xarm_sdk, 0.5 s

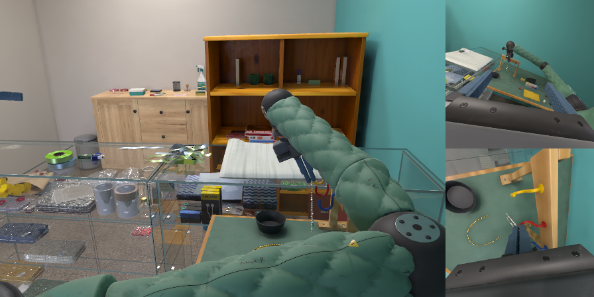R 708 -642 215, -5 -42 -90, 5 -91 42, 2. L 526 87 453, 14 -99 -7, -98 -15 13, 110. Camera -155 -591 591, 92 20 -33, 20 -98 -3
right.set_servo_cartesian([707.7, -642.0, 215.1, 155.0, 3.6, 1.2])
right.set_gripper_position(19)
left.set_servo_cartesian([526.5, 86.9, 453.4, 118.8, -81.4, -20.2])
left.set_gripper_position(850)

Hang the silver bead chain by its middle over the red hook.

right.set_servo_cartesian([714.7, -666.4, 205.9, 154.9, 3.5, 1.2])
right.set_gripper_position(0)
left.set_servo_cartesian([526.6, 87.0, 453.3, 118.4, -81.4, -19.8])
